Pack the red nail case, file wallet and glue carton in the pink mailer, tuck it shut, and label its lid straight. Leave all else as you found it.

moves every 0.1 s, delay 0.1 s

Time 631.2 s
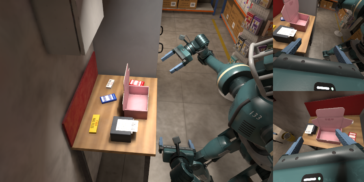C543 R542671475418552474473506596110e617696532 L544695376509543590599503489110e597706292

hold
R498503500499497500500 L499506501498500503500
R496507499497492500500 L496516502496499506500
R494511499495488500500 L494525502493498510500
R492513500493485501500 L493529502491497514500
R490514502491484502500 L493530502491498515500
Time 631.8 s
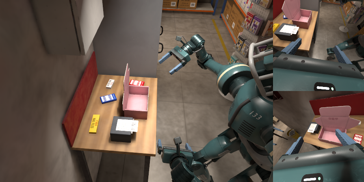C543 R540675475423550461461511591110e617702531 L542703377501551586598514490110e598707292

R488515504490484503500 L493529501491499515500
R486517504490485504500 L494526500491499515500
R485518502490485504500 L494524500491500515500
R484518497491484503500 L494522499491500516500
R484517491493483502500 L495521499491500516500
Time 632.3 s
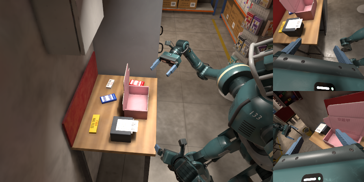C543 R532685476438534429432524570110e617720522 L538719377481563576589544486110e603711290

R486513485496483500500 L495518499492501516500
R487509480498482499500 L495516499492501515500
R490506477501482498500 L495514498492501515500
R493503477504483498500 L495512499492502516500
R495500479506483498500 L496510499492502516500
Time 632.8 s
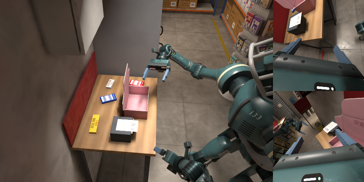C543 R525690465467533412414527543110e604715521 L535728377463565567571566476110e607714288

R497498481508484497500e465482492 L496508499492502516500
R499496484510485497500 L497507499492502516500
R500494487511486497500 L497505499493502515500
R501492492513487497500 L497503499493502515500
R502490496514489497500 L497502499492503516500
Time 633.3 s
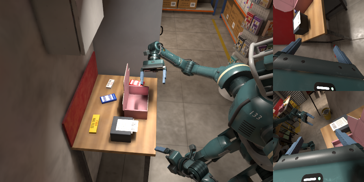C543 R524688457493549413406527523110e589706517 L534730376448560560550579465110e610715287

R502489500515491498500e478471493 L498501499493503516500
R503487504516492498500e483465497 L499499499493503516500
R504484510517494497500e487463498 L499498499493502516500
R504482515518496497500e491461499 L498497499493502516500
R505482517517498498500e495464500 L499496499493503515500
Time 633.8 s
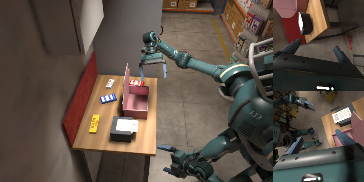C543 R526681459510573432405528516110e577690514 L533730376433549556522585452110e614718286

R506483517515500499500e502463504 L500495499494503513500e505501499
R506483517514501499500e510457508 L500496499495502512500e506501498
R506482519513503499500e515455509 L500496499495502512500
R507482520512504499500e517456507 L500495499495502511500
R508481521512504499500e518457504 L500495499494501511500
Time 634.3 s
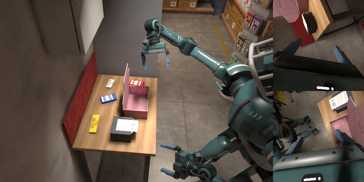C543 R529671469512588455406525525110e580667516 L532728375425537555498582442110e618719285

R510479524513506500500e523458504 L500494499494502513500
R512479526514508502500e527459503 L501493499494503514500
R509489519512508507500e526474506 L501493498493502514500
R503503507509506512500e522494511 L501493498493502515500
R497517495504502512500 L501494498493502514500
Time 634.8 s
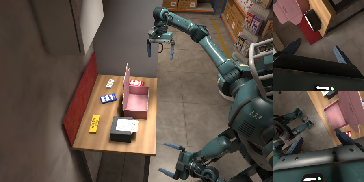C543 R534663480499597476409509541110e595647520 L533724374419521554473569433110e623722285

R494524486500499510500 L501496498494502511500
R495518488499498506500 L501497499497502506500
hold
R500501499
R500500500
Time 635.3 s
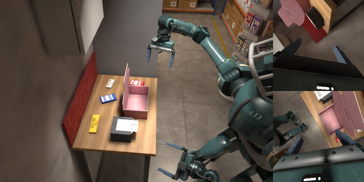C543 R532670476490597476408500540110e596651523 L533722374418515555464562430110e626722285

hold
B506498500
B518494500
B532490499
B544486499
B552483499
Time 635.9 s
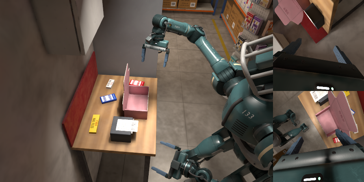C543 R520670478489597476408500540110e584651525 L520722376418515555464562430110e612722287

B553483499
B551484499
L500500500 B544486499
B533489499
B519494499
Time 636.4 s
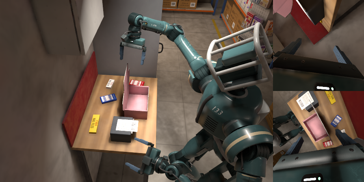C543 R493671484490597476408500540110e557651530 L493723381418516556464562430110e585722292

hold
hold
hold
hold
hold
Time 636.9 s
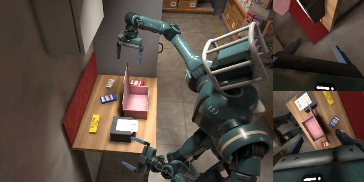C543 R492670484489597476408500540110e556651530 L492722382418515556464562430110e584722292

hold
R495504512501498500460 L504500495498501504500
R489508524502496499460 L507500489495503509500
R484511535503494498460 L510499485492504512500
R479511541503493499500 L512499484491505514500
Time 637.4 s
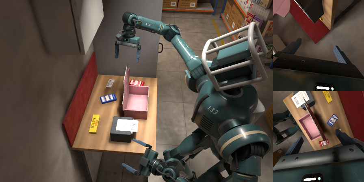C543 R488673493492597478406500535110e555653530 L495722377419510558455553428110e590721289

R474511542503494499500 L513499485491505515500
R472512540503495499500 L512499486491505515500
R474522534503496500460e487499492 L512498487490505514500
R476534527502498501465 L513497488490506514500
R479541521501499501500 L513496490491506515500
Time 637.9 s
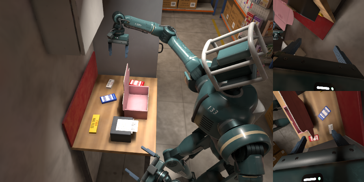C543 R474684514495598482404500527077e549654527 L502721370424499565436524427110e603720287

R481545518501499500500 L511496490491506514500
R482547515 L510495491490506514500
R483547513 L510495491490506514500
R485547512 L509495491491507514500
R485547512 L508495492491507514500
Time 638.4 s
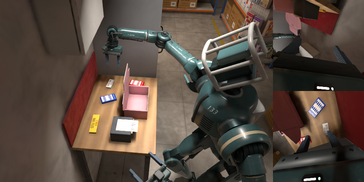C543 R465710523496598483403500526060e542662525 L508719364434492575426491434110e610720287

R485548511 L508494492491507514500
R486548510 L508493492491508513500
R488546509 L507493492491508513500
R489542507 L506494492491508514500
R493534503 L506493492491508513500
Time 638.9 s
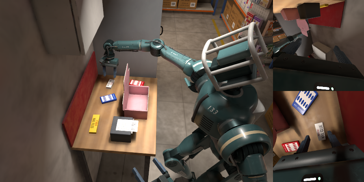C543 R459736528496599483403501526060e534673519 L512716360449490585423461449110e611718286

R497524500 L505493491490508513500
R499512500 L505493492490509513500
L504494492491508512500
L502497495495505507500
hold
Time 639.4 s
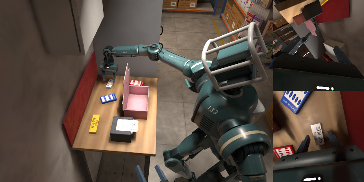C543 R458743528496599484403500525060e532677518 L514713355462495592429438467110e608716284

R500500500 L500500500500500500500
hold
R500502500e500497500 Le501500500
R502509501
R504517502499500500500
R503520502 L500500501
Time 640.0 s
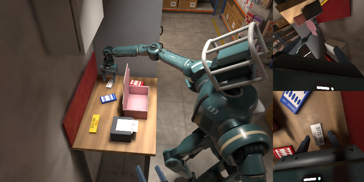C543 R459745528496599484403500525060e532678518 L514713355463495593429438468110e607716284

R501516500
R500508499
R500502500
hold
R500500500500500500471
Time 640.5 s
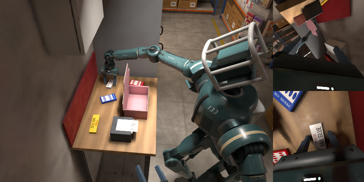C543 R459751529496598483403500525060e532680517 L514713356463495593429438468110e607716284

hold
hold
hold
hold
hold
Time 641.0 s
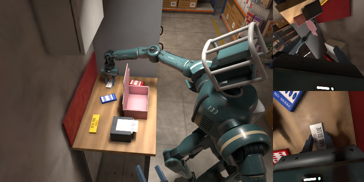C543 R459751529496598483403500525035e532680517 L514713356463495593429438468110e607716284

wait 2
R501487500 L501498497497502503500
R502472499 L503496495493505507500
R504461496500499500500 L504495494491507510500
R506455494501498500500 L504496493489508512500
R507452493500498500500 L504496493488508512500
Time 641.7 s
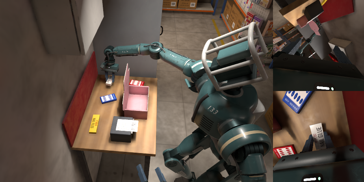C543 R460738528496598483403500525035e536672522 L515711353470501596435427480110e604713283

R508452492500498500500 L504496494488508512500
R508453492500498499500 L503497495488508512500
R509454491500497499500e509481502 L503498495488508511500
R511454489e509480503 L503498495488508511500
R513455488500498500500e509481503 L503499495487507511500
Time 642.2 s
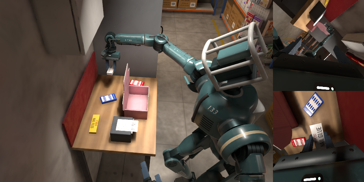C543 R464714523496599483402500521035e541663524 L517710350482516597450413505110e600710282

R515457487500498500500e510486504 L503500496487507511500
R517458485500498500500e511488504 L502500497487507512500
R520460483e512488505 L502500498487507512500
R524463480500499499500 L502501498487507511500
R527468478500498499500 L501502497487506511500
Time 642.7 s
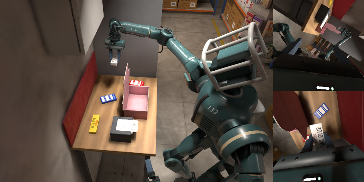C543 R474688514496598483402499518035e549654527 L518709348490538592476409535110e595706281

R530473476 L501502497487506512500
R533478473 L501501498487506512500
R535484471 L500501498487506512500
R537491471500500500500 L499502498488506512500
R538496470 L500502498488506511500
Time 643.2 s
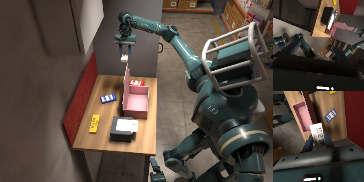C543 R491675499497599483401499517035e557655532 L518710347488557581502419558110e592704280

R537502469 L500501498487506511500
R535509469e512505507 L499501498487506512500
R532517469500500499500 L498501497487506512500
R529523469 L498500497487506512500
R522531472 L498499498488506512500
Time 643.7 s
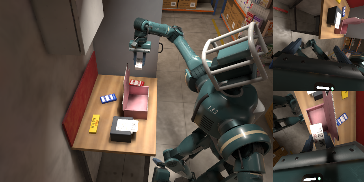C543 R510680482496599484401499517035e563658536 L518711345482572567527438574110e590701279

R515539475499499499500 L498498498488506512500
R508543479 L498498498487506512500
R502545483499498500500 L497498497487506512500
R497546487499498500500 L497497497488506512500
R494546489e495505499 L497495497488506512500
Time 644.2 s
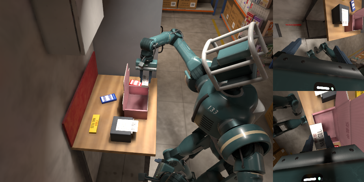C543 R515699470497599483401500515035e562663537 L517710344472580552546463581110e589699279

R491546492500499500500e492504497 L497494498487506513500
R488544494500498500500e490505497 L497494498487505512500
R489539496e490503496 L497494498489504510500
R491530497499499501500e492502496 L497495498492504508500
R495516498 L499497499496502505500
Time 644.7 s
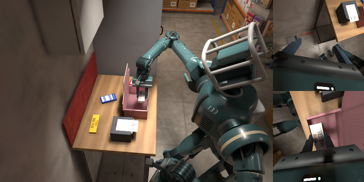C543 R510726466499599483401501512035e557666535 L515707343456582536559497580110e588697279

R498505499
L500501500500500500500
hold
L500500500
hold
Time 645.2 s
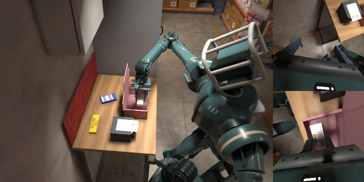C543 R509728466498598482401500511035e556666535 L515706343454582535560500580110e589697278

R500499500
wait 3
R499511500 L501500500
R499524499
R498533499 L500500500
R497535499
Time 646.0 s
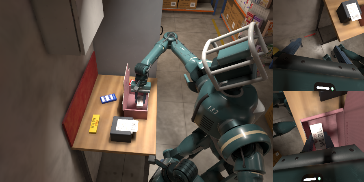C543 R509735466498598483401500511035e554668534 L515706343454582535561500580110e589697278

R498529499
R498520499
R498514500
R499512500500500500511
R499507500
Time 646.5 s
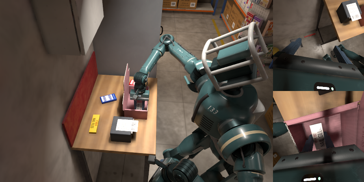C543 R508748465498598483401500511035e551670532 L515706342454582535560500580110e589697278

hold
hold
hold
hold
R500486500
R501473500500501500500
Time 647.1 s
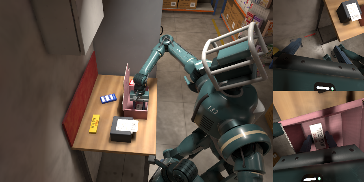C543 R508747465498598483401500511046e552670533 L515706343454582535560500580110e589697278

R501467498497506500500
R500466496494512501500
R499470493493515501500
R499475491493515502500
R497476487493515502500
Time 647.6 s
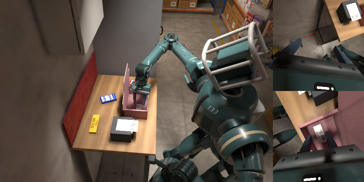C543 R508731463492597475404500529046e557669536 L515706343454582535561500580110e589697278

R496476482493516503500
R494475475493516503500
R493474469493516504500
R491474462494516504500
R491476457494516504500e472475478
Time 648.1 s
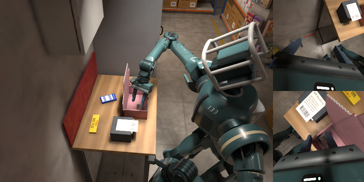C543 R504716447476591467419500559046e552664532 L515706343454582535560500580110e589697278

R490478455494516505500e471472473
R490480455494516506500e471473468
R489482455494515506500e471474464
R490484457495515505500
R493487466496512504500
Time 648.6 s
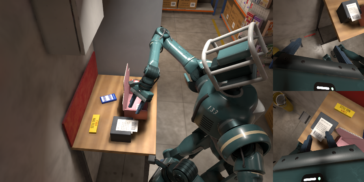C543 R498705422457584468440500580046e536648513 L515706343454582535560500580110e589697278

R495492477497508504500
R497496488498505502500
hold
hold
R500500501
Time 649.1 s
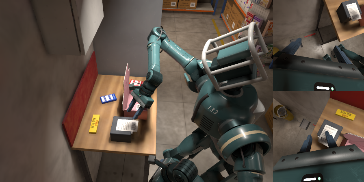C543 R496703416452582469446500584046e532645507 L515706343454582535560500580110e589697278

hold
hold
hold
R500501501
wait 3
B499500497
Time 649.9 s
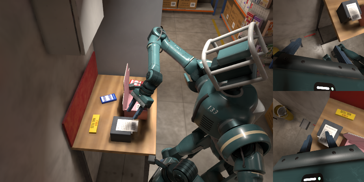C543 R496703416452582469446500584046e532646507 L515706343454582535560500580110e589697278

B498498487
B497496473
B496494460
B495492449
B494491440
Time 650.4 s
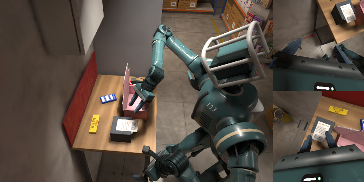C543 R499703429449582474455500589046e541646514 L510706354458582539568500574110e580697282

B493490432
B493490428
B493490428
B493490429
B493490434
